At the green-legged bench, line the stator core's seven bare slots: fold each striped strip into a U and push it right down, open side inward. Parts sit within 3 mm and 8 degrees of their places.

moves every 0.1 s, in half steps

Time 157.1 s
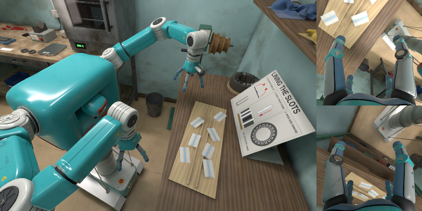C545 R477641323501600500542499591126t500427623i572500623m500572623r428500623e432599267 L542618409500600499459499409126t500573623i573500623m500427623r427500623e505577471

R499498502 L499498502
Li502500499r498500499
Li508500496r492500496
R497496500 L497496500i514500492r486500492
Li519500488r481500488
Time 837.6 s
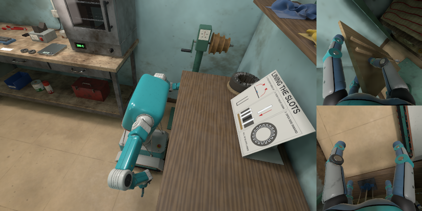C545 R477814346476597506593521529126t500427623i572500623m500572623r428500623e460701318 L636758541577561483472509404003t500505622i575500622m500489622r413500616e536760577

L504494498
L504492498e505496504
L507492498
L508492499
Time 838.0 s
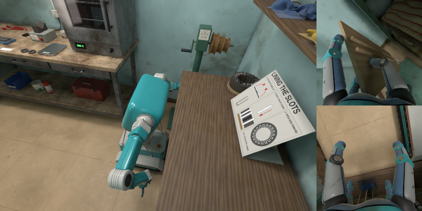C545 R477814346476597506593521529126t500427623i572500623m500572623r428500623e460700318 L637758541577561483472509404003t500505622i575500622m500489622r413500616e538759577

L507494498
L504492498
hold
hold
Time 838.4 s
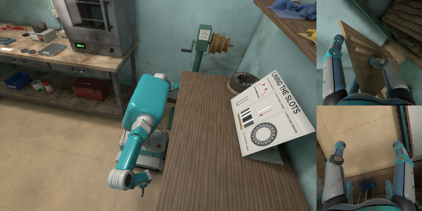C545 R477814346476597506593521529126t500427623i572500623m500572623r428500623e460700318 L639758540577561483472509404003t500505622i575500622m500489622r413500616e539759576

L497490500
hold
L496490502
L494490501
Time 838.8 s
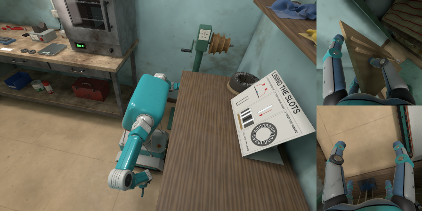C545 R477814346476597506593521529126t500427623i572500623m500572623r428500623e460700318 L639758540577561483472508404003t500505622i575500622m500489622r412500616e539759577

L494490501
L494492501
L493492502
L493492502
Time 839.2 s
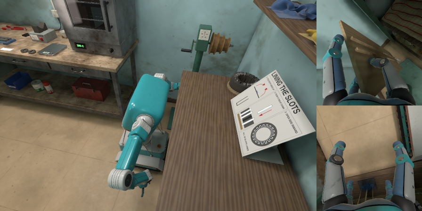C545 R477814346476597506593521529126t500427623i572500623m500572623r428500623e460700318 L638757541577561483472508404003t500505622i575500622m500489622r412500616e539759577

L494492501
hold
hold
hold
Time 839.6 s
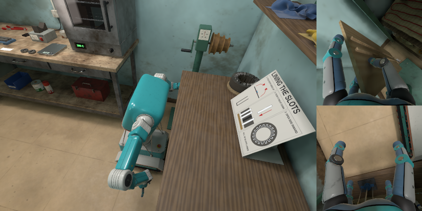C545 R477814346476597506593521529126t500427623i572500623m500572623r428500623e460700318 L637757541577561483472509404003t500505622i575500622m500489622r412500616e538759577

L497492503
hold
L497492503
L496494502
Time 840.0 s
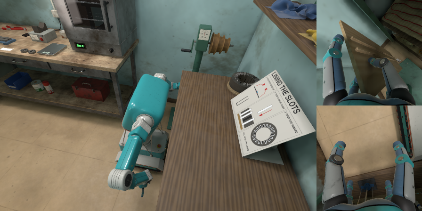C545 R477814346476597506593521529126t500427623i572500623m500572623r428500623e460700318 L637757541577561483472508404003t500505622i575500622m500489622r412500616e538758577

L495494503
L495492503
hold
L496492502
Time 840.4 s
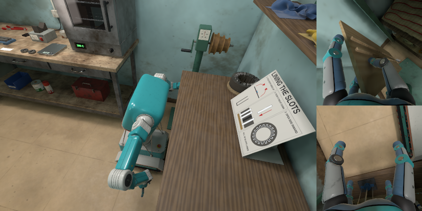C545 R477814346476597506593521529126t500427623i572500623m500572623r428500623e460700318 L637757542577561483472509404003t500505622i575500622m500489622r412500616e538758578

L496492502
L496492502
L496492502
L495492503
